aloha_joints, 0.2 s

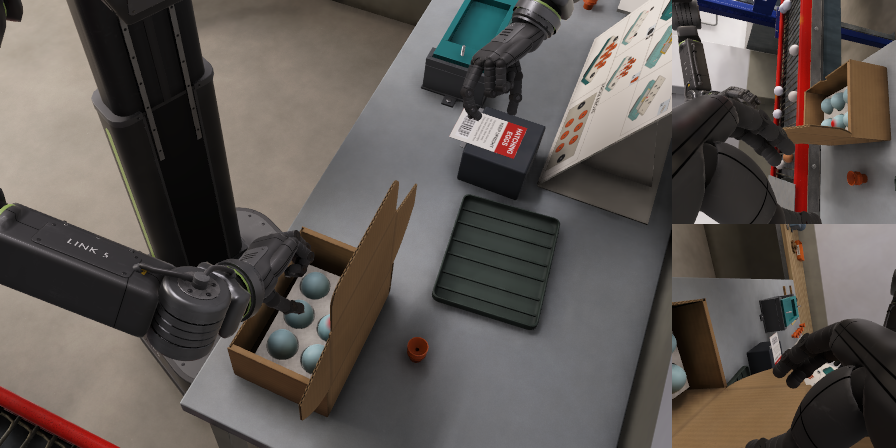R joints 80 47 -98 80 -34 64 45, 521 -135 242, 30 50 -81, -71 69 17, 49, tips 13 8 105, 20 70 106, 5 71 106, -8 33 56, -18 33 50. L joints 99 70 -120 101 -27 45 50, 489 235 266, 47 -34 -81, 38 91 -16, 46, tips 12 -10 105, 20 -69 106, 5 -69 105, -8 -34 55, -18 -33 50. Torso joints 902. Base. Camera 887 -391 989, -44 38 -82, 65 76 0
[1.732, 1.220, -2.091, 1.758, -0.475, 0.785, 0.875, 0.57, 0.012, -0.010, 0.105, 0.020, -0.069, 0.106, 0.005, -0.069, 0.105, -0.008, -0.034, 0.055, -0.018, -0.033, 0.050, 1.404, 0.828, -1.716, 1.402, -0.585, 1.117, 0.784, 0.61, 0.013, 0.008, 0.105, 0.020, 0.070, 0.106, 0.005, 0.071, 0.106, -0.008, 0.033, 0.056, -0.018, 0.033, 0.050, 0.902, 0.000, 0.000, 0.000]

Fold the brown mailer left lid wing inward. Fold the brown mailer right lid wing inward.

[1.728, 1.222, -2.089, 1.750, -0.470, 0.792, 0.868, 0.56, 0.013, -0.010, 0.105, 0.020, -0.069, 0.106, 0.005, -0.068, 0.105, -0.008, -0.034, 0.056, -0.017, -0.033, 0.050, 1.406, 0.823, -1.717, 1.401, -0.587, 1.114, 0.789, 0.61, 0.013, 0.008, 0.105, 0.020, 0.070, 0.106, 0.005, 0.071, 0.106, -0.008, 0.034, 0.055, -0.017, 0.033, 0.050, 0.902, 0.003, -0.053, 0.051]
